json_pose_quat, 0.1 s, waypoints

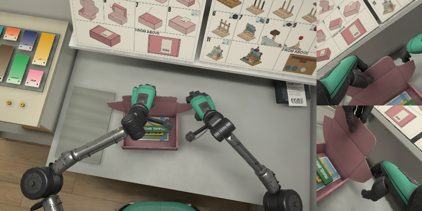R 599 -114 976, 16 8 -98, 89 41 18, 52, tips 15 14 124, 21 80 125, 4 81 125, -13 81 122, -28 83 109. L 613 46 1056, 24 -11 -96, -96 10 -25, 0, tips 15 -38 124, 21 -51 126, 4 -51 123, -13 -49 122, -28 -50 110. Base. Camera 286 15 2018, 30 1 -95, 3 -100 0
{"right": {"position": [0.599, -0.114, 0.976], "rotation": [0.047, 0.538, 0.838, 0.075], "gripper": 0.052, "thumb": [0.015, 0.014, 0.124], "index": [0.021, 0.080, 0.125], "middle": [0.004, 0.081, 0.125], "ring": [-0.013, 0.081, 0.122], "little": [-0.028, 0.083, 0.109]}, "left": {"position": [0.613, 0.046, 1.056], "rotation": [0.053, -0.659, 0.740, -0.122], "gripper": 0.000, "thumb": [0.015, -0.038, 0.124], "index": [0.021, -0.051, 0.126], "middle": [0.004, -0.051, 0.123], "ring": [-0.013, -0.049, 0.122], "little": [-0.028, -0.050, 0.110]}, "base": [0.000, 0.000, 0.000]}

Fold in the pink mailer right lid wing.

{"right": {"position": [0.600, -0.115, 0.976], "rotation": [0.049, 0.537, 0.839, 0.078], "thumb": [0.015, 0.015, 0.124], "index": [0.021, 0.081, 0.125], "middle": [0.004, 0.080, 0.125]}, "left": {"position": [0.613, 0.045, 1.057], "rotation": [0.052, -0.661, 0.739, -0.119], "gripper": 0.001, "thumb": [0.021, -0.079, 0.101], "index": [0.018, -0.027, 0.113], "middle": [0.005, -0.044, 0.120], "ring": [-0.013, -0.046, 0.122], "little": [-0.028, -0.049, 0.109]}}
